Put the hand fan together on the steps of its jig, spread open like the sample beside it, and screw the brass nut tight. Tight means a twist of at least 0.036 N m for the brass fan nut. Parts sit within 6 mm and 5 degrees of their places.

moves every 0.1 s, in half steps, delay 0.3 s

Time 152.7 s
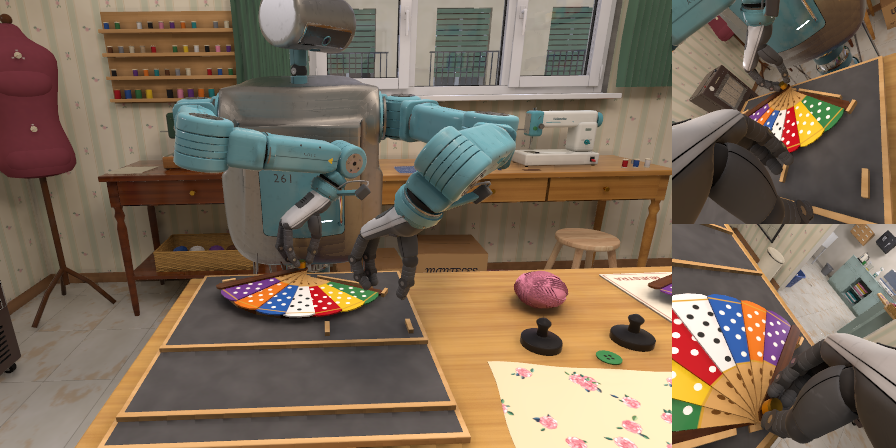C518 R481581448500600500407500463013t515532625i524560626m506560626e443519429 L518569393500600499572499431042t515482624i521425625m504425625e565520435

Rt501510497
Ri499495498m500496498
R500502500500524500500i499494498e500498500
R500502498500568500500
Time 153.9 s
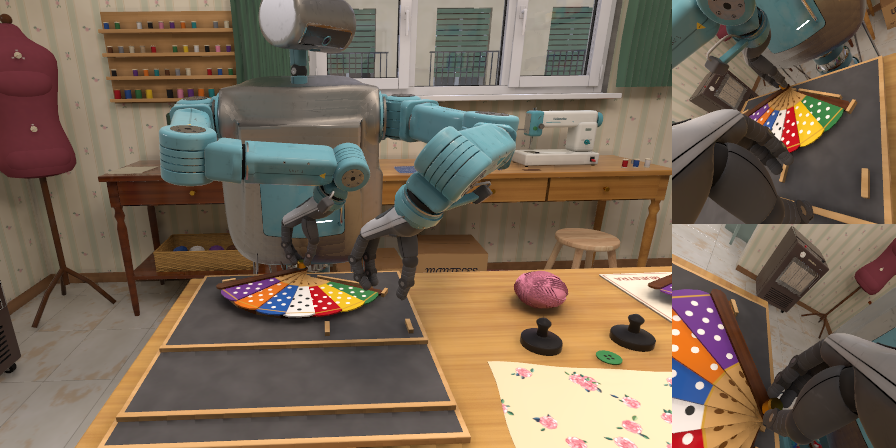C518 R481581448500600500426500568011t515534624i524560625m507561625e431526427 L518569393500600499572499431042t515482624i521425625m504425625e565520435

R498502500500608498500
R498502500500608498500e400504510
R500502500500610500500
R500500500500610500500
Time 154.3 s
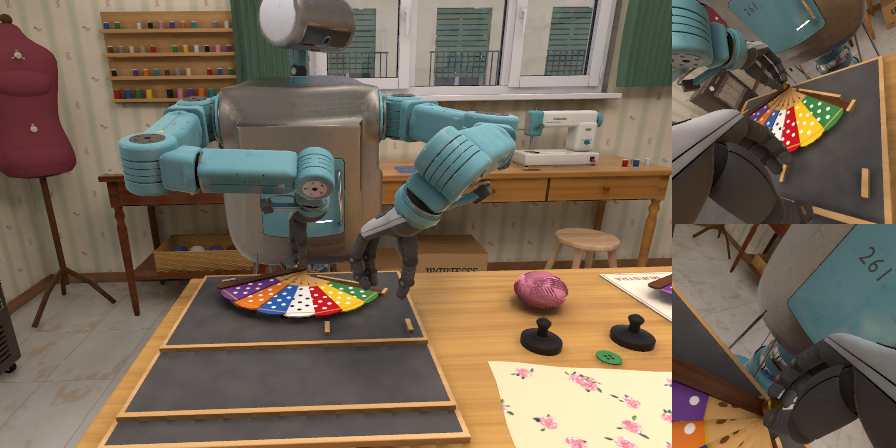C518 R480581448499600500499500600011t515535624i524560625m507561625e412528427 L517569392500600499572499431042t515482624i521425625m504425625e565520435

R500500500500606498500e418484523
R500500500500600498500
R500502502502594498500e448508523
R500502502502594498500e461560531
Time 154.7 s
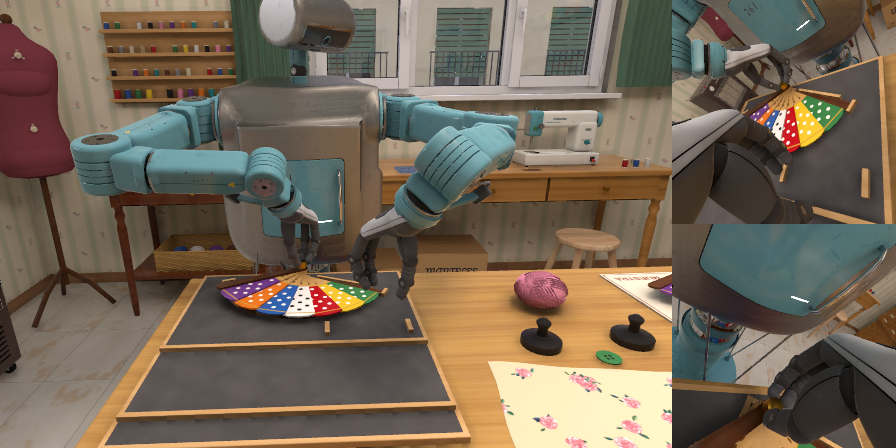C518 R480581448499600499571501570011t515535624i524560625m507561625e393526430 L517569393500600499572499431042t515482624i521425625m504425625e565520435

R500500500500592500500e481586532
R500500498500562500500
R502500498500526500500
Rt502505499i499496499m499497499
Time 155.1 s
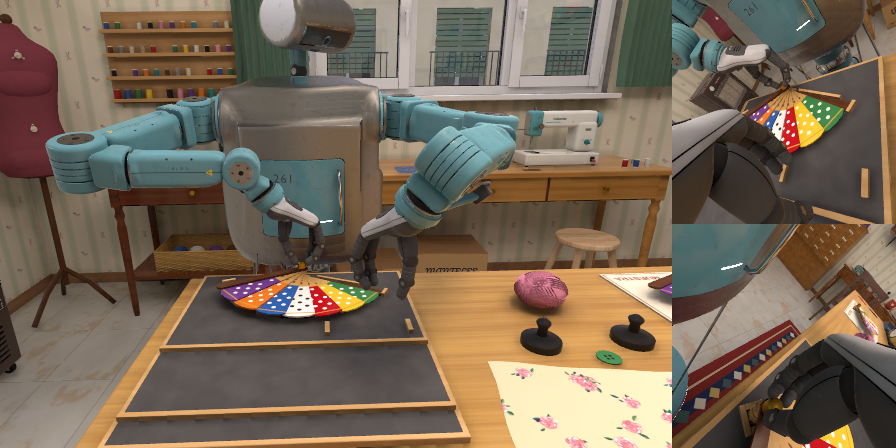C518 R480581448500600500600500508011t515535624i524560625m507561625e385535436 L518569392500600499572499431042t515482624i521425625m504425625e565520435

hold
Rt501505499i499497499m500498500
R500500500t500502500i500499500m501500500
Rt499500500i500501500m501501500
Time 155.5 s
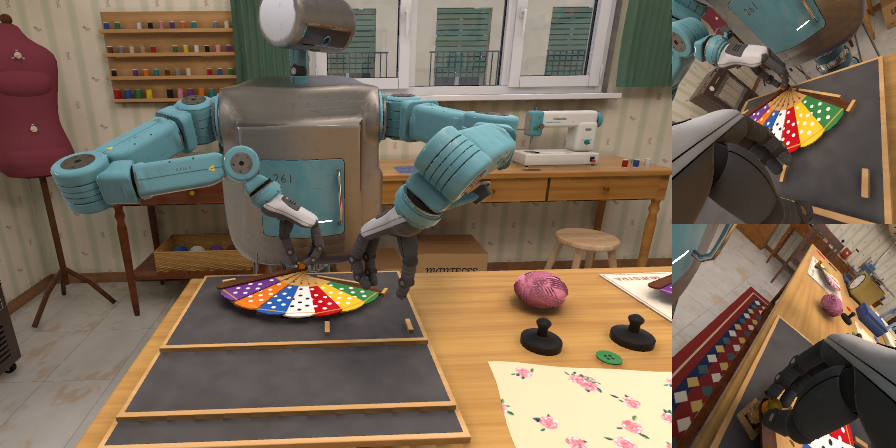C518 R480581448500600500599500488011t515534624i524560625m506560624e385538437 L517569393500600499572499431042t515482624i521425625m504425625e565520435

Ri500501500m500502500
R498500498500496500500t499499499i500502500m500503500
R498502500500462500500t500498499i500502500m500503500
R500502498500424500500t500496500i500504500m500504500
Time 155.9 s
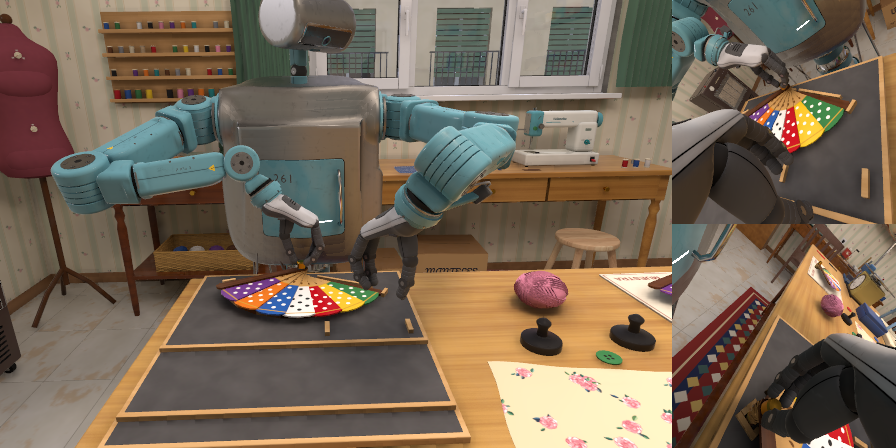C518 R480581448499600500599501489013t515533625i524561626m507561625e385538437 L518569393500600499572499431042t515482624i521425625m504425625e565520435

R500500496500406500500t500497500
R500500498500402500500m500501500
R502500500500398500500m500499500
R502500500500394500500m500499500
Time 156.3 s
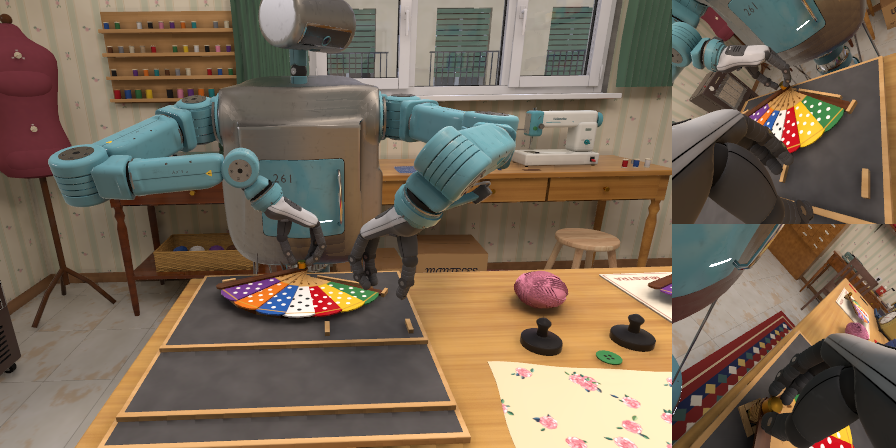C518 R480581447499600500594501533020t515530624i524565626m507565625e387533434 L518569392500600499572499431042t515482624i521425625m504425625e565520435

R502500500502390500500t500499500
R502500502502390500500m500501500e598492478
R502500502500390500500e600478482
R500500500498390500500
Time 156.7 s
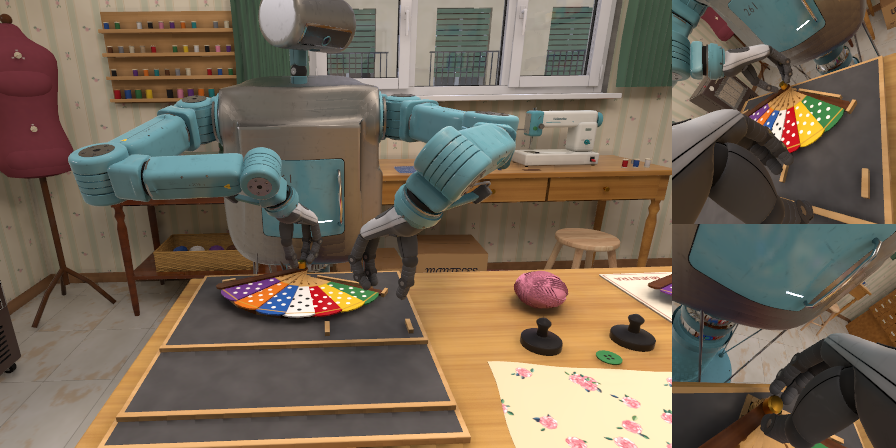C518 R480581447499600500544500590021t515529624i524565626m507564625e403533429 L518569392500600499572499431042t515482624i521425625m504425625e565520435

R500500500498390500500m500501501e594480496
R500500500500390500500e588468500
R502500500500392500500
R502500500498392500500e568476509
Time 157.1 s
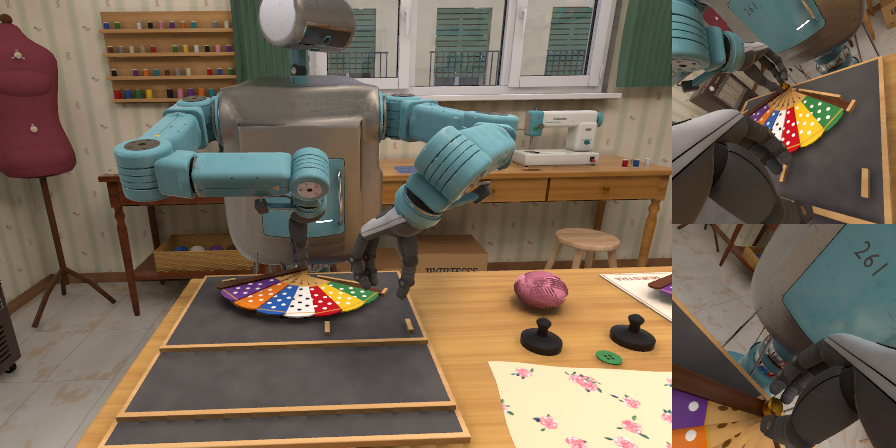C518 R480581448500600500466500594022t515529624i524565626m507565625e423529427 L518569393500600499572499431042t515482624i521425625m504425625e565520435

R500500502498390500500
R500500502500390500500
R500500500500392500500e534476507
R502500500500392500500
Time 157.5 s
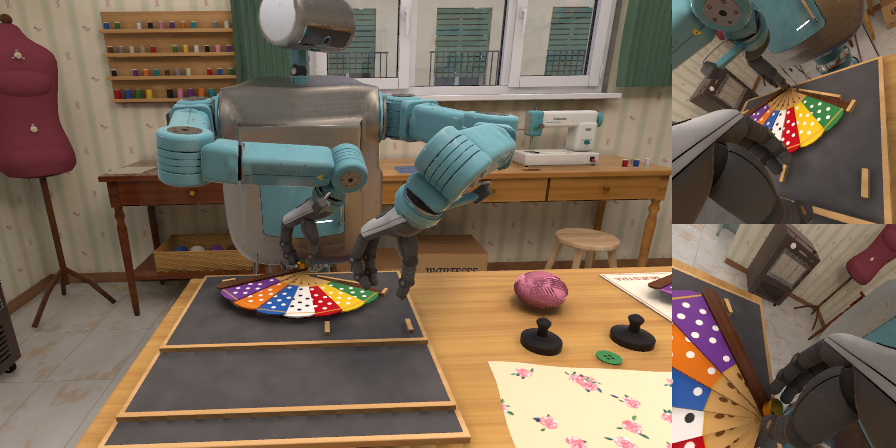C518 R481581448500600500408500540022t515529624i524565626m507566626e438524428 L518569392500600499572499431042t515482624i521425625m504425625e565520435

R500500502500416500500
R500500502500458500500
hold
hold
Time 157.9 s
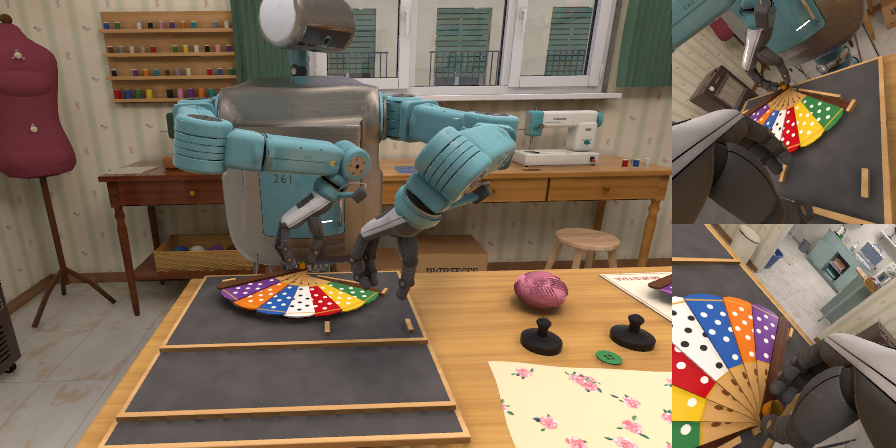C518 R481581448500600500405500467022t515529624i524565626m507566626e443519429 L518569393500600499572499431042t515482624i521425625m504425625e565520435

hold
Rt500504501i500494500m500494500
hold
Rt500505500i500494500m500494500
Rt500501500i500494500m500494500
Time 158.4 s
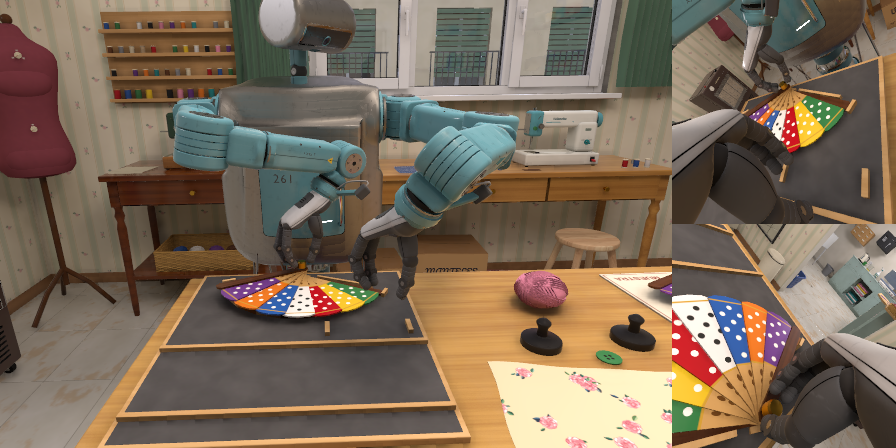C518 R481581448500600500407500463022t515529624i524565626m507566626e443519429 L518569393500600499572499431042t515482624i521425625m504425625e565520435

Ri500494499m500499499
Rt501505499i499498499m500498499
Rt501510497i499499499m499497498
Rt502513496i499498499m499495498
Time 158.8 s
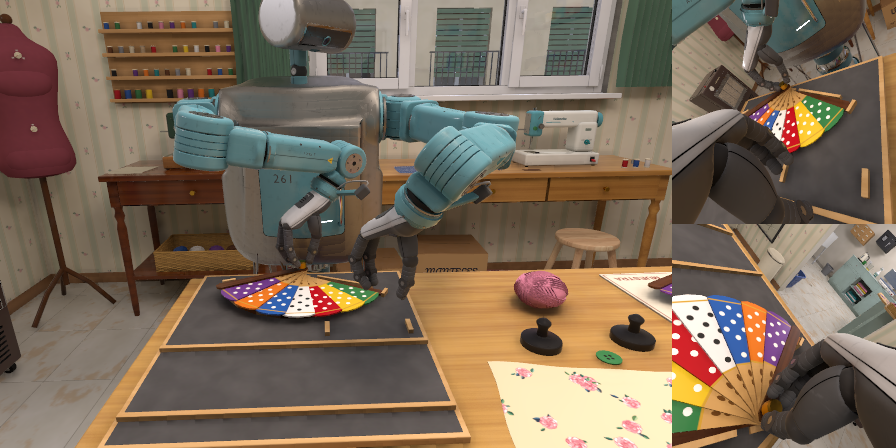C518 R481581448500600500407500463013t515531625i524558626m507560626e443519429 L518569393500600499572499431042t515482624i521425625m504425625e565520435

Rt501509497m500496498
hold
R498502500500524500500t500507498
R500502500500566500500
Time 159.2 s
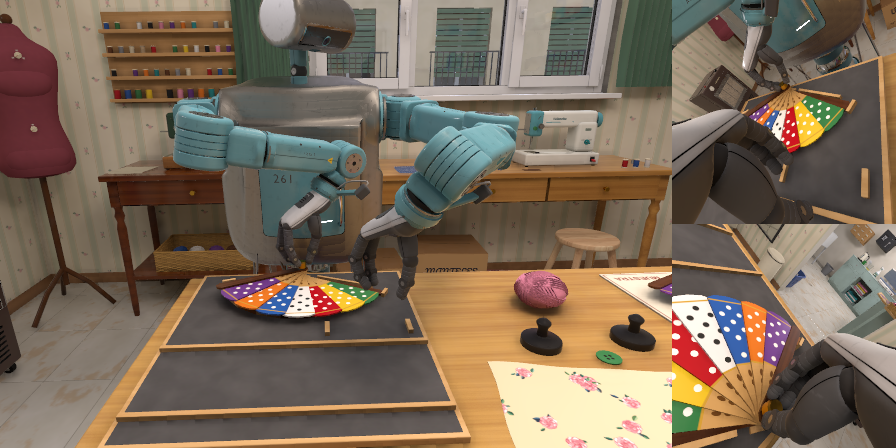C518 R481581448500600500407500463011t515533624i524558626m506560626e443519429 L518569393500600499572499431042t515482624i521425625m504425625e565520435

R500502498500598500500e486522498
R500502498500608500500t500509498i499496498m499495498
R500502498500610500500t501510497i499495498
R500502500500610500500t501510497m499494498e450516489
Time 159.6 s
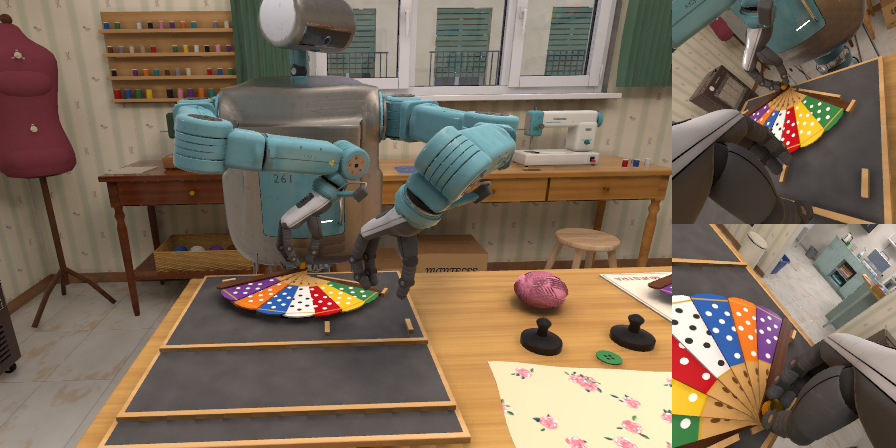C518 R481581448500600500401500484011t515533624i524558626m507560625e442521429 L518569393500600499572499431042t515482624i521425625m504425625e565520435

R500502500500608500500
R500502498500608500500
R498502498500608498500e416514494
R498502500500608498500
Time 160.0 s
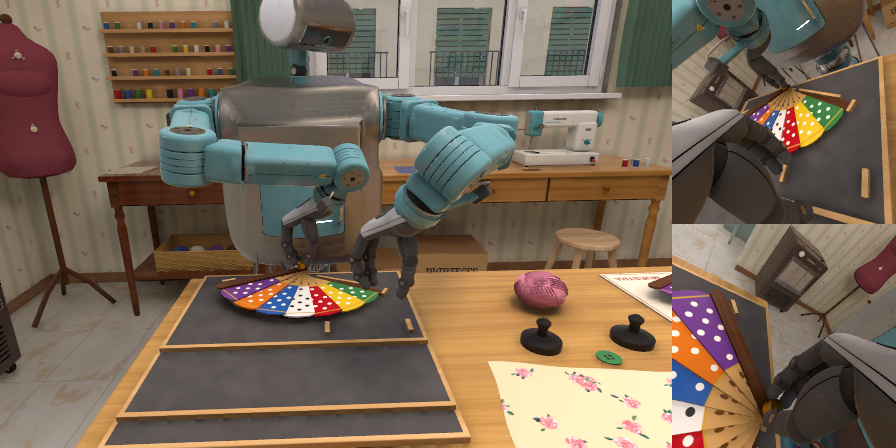C518 R481581448500600500427500568010t515534624i524558625m506560625e431526427 L517569393500600499572499431042t515482624i521425625m504425625e565520435

R500502500500610500500e402508504
R500502498500610500500
R500502498498608498500e400498516
R500502500498608498500
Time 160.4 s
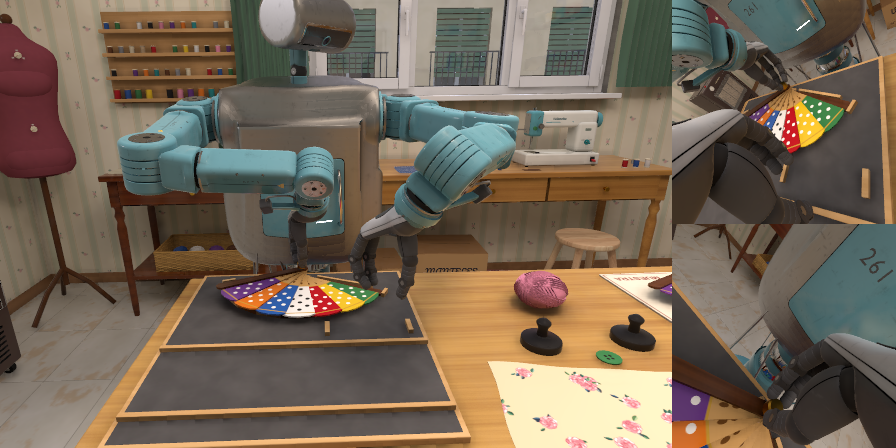C518 R480581448499600500498500600010t515534624i524558625m506560626e413528426 L517569393500600499572499431042t515482624i521425625m504425625e565520435

R500502500500606498500
R500500500500600498500
R500500500498596498500e446502523
R500502502498594500500e461550529
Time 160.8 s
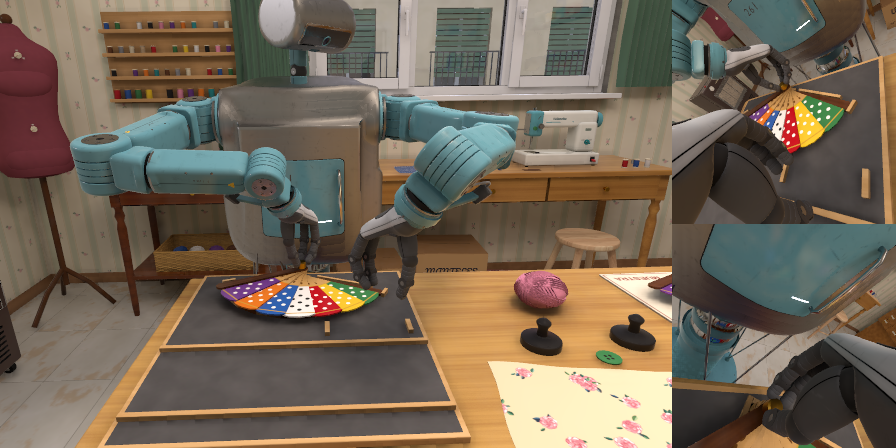C518 R480581448499600500571501571010t515534624i524558625m506560625e393527430 L517569393500600499572499431042t515482624i521425625m504425625e565520435

R500502502500590498500e479582532
R500500500500560498500
R500500498498526498500
hold
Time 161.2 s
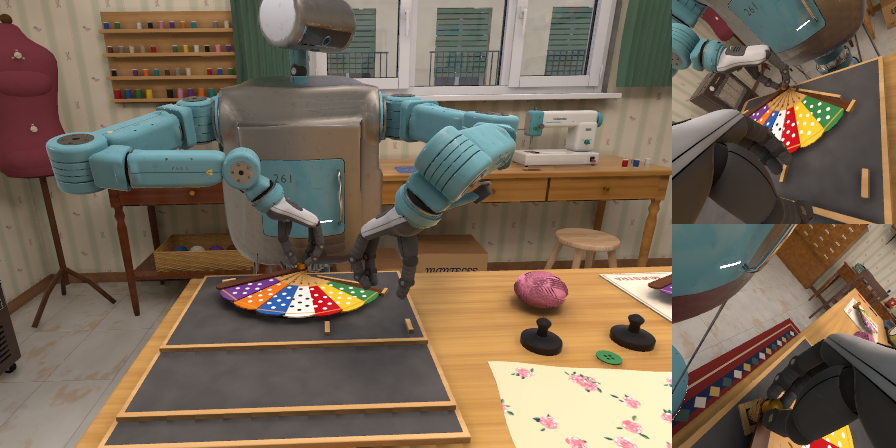C518 R480581448499600500599501516010t515534624i524558625m506560625e386530434 L518569393500600499572499431042t515482624i521425625m504425625e565520435

R500500500500500500500
hold
hold
Rt500508498
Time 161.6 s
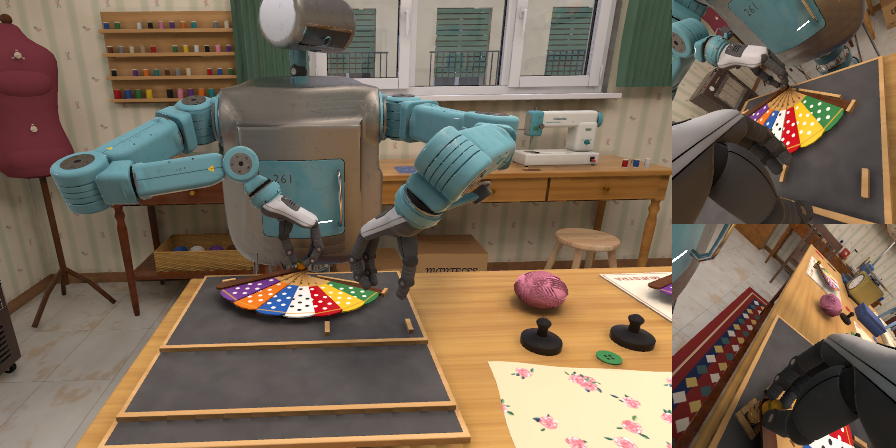C518 R480581448500600500599500488010t515534624i524558625m506559625e385538437 L517569393500600499572499431042t515482624i521425625m504425625e565520435

Rt500503499i500498499m500498499
Rt500499500i500501500m500501500
R500500502500492500500t500499500i500502500
R498502502500458502500t500499500i500502500m500502500
R498502500500422502500t500498500i500502500m500502500
R500500498500406500500t500495500i500505500m500505500
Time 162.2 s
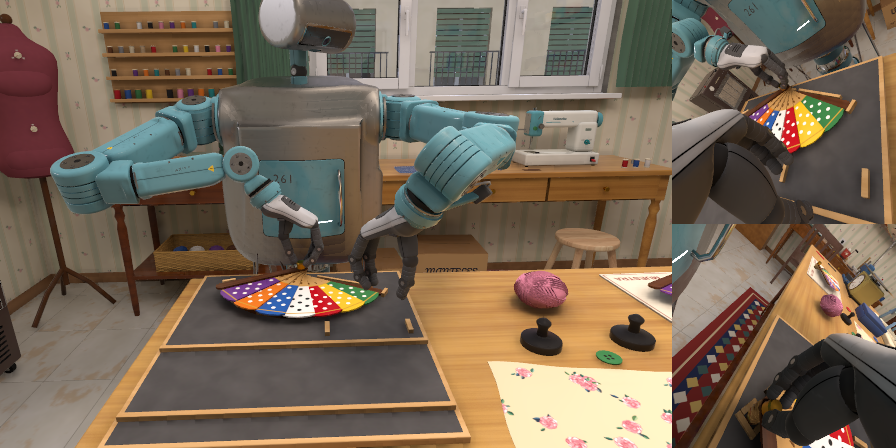C518 R480581448500600500599500489012t515532624i524559625m506560626e385537437 L518569392500600499572499431042t515482624i521425625m504425625e565520435

R502500498500402498500t500496500i499506500m500505500
R502500498500398500500t500498500m500503500
R502498500500392500500i500502500
R502498500500390500500
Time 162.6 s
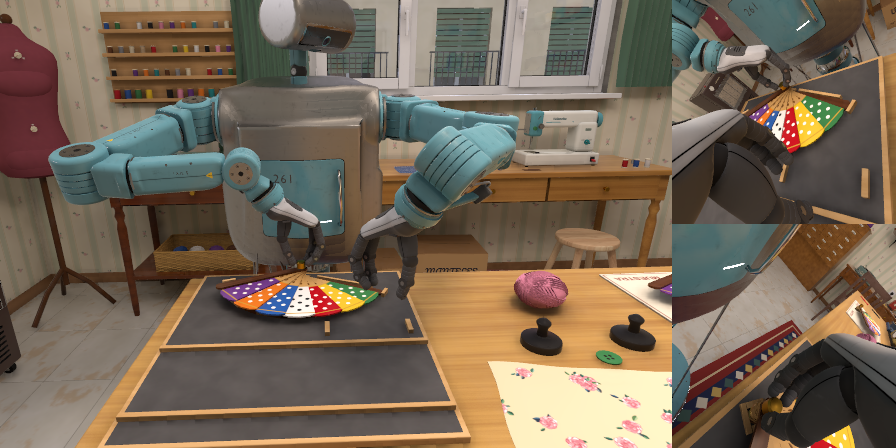C518 R480581448499600500594501535017t515530624i524562625m506563626e387532434 L518569392500600499572499431042t515482624i521425625m504425625e565520435

R502500502500390500500e598494480
R500500500500390500500e600478484
R500500500500390500500
R502502500500390500500e594478496
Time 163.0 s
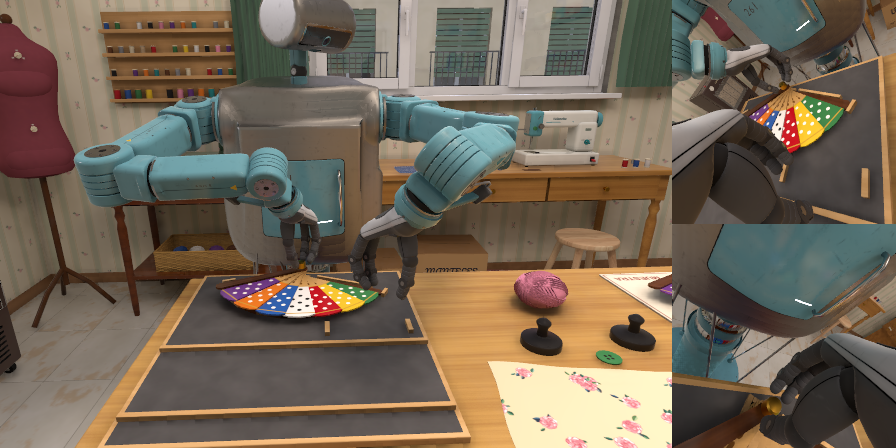C518 R480581447500600500543500590023t515528624i524566625m506566626e403533429 L518569392500600499572499431042t515482624i521425625m504425625e565520435

R502502500498390500500e588468500
R500500500498390500500
R500500502498392500500e568478509
R500500502500392500500
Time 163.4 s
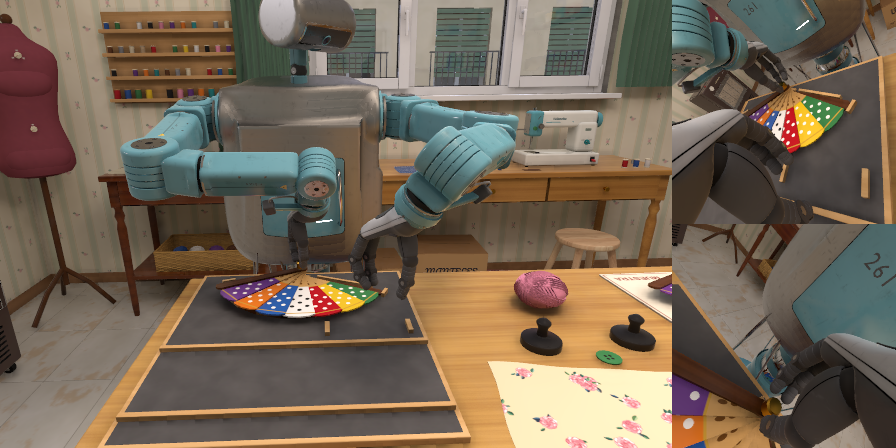C518 R481581448500600500454500589023t515528624i524566625m506566626e428527427 L518569392500600499572499431042t515482624i521425625m504425625e565520435

R500500500500392500500
R500500500500392500500e534474507
R502500502500392500500
R500500502500418500500
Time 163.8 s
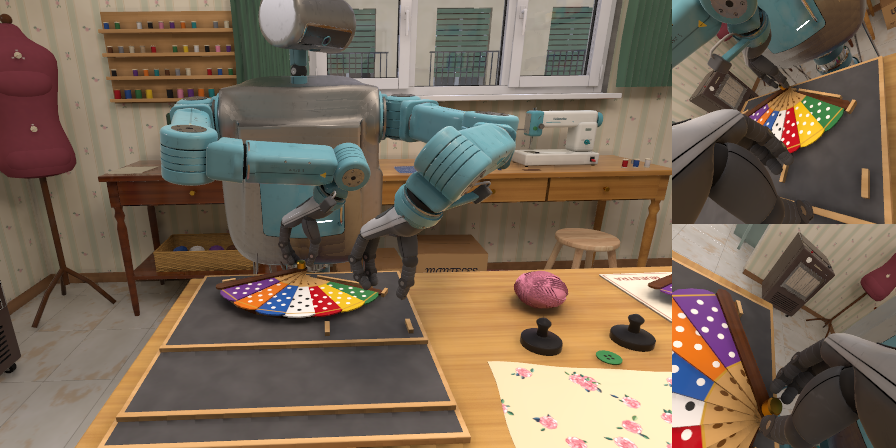C518 R480581448500600500404500529023t515528624i524566625m506566626e440523429 L518569392500600499572499431042t515482624i521425625m504425625e565520435

R500500502500462500500
hold
hold
Rt500503500i500497500m501496500
